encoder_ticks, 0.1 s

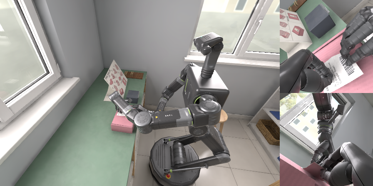R joints 28 18 -78 94 -80 -79 99, 477 -18 839, 93 -6 -36, 36 0 93, 0, tips 15 40 124, 21 51 126, 4 51 125, -12 45 121, -28 49 110. L joints 76 10 -79 57 91 -68 -48, 549 -14 830, 0 17 -99, -1 99 17, 0, tips 15 -42 124, 21 -51 126, 5 -50 125, -13 -51 122, -28 -53 109. Torso joints 275. Base. Camera 320 717 1611, 9 -79 -61, -99 -13 3
2363,2250,1161,3119,1135,1150,3176,0,15,40,124,21,51,126,4,51,125,-12,45,121,-28,49,110,2913,2161,1148,2698,3088,1274,1507,0,15,-42,124,21,-51,126,5,-50,125,-13,-51,122,-28,-53,109,275,0,0,2048

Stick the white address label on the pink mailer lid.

2364,2249,1161,3119,1136,1151,3175,0,17,52,120,20,43,123,4,48,124,-12,45,121,-28,49,110,2901,2161,1146,2695,3082,1282,1504,0,15,-44,123,21,-49,125,4,-48,125,-13,-51,122,-28,-54,109,275,0,0,2048
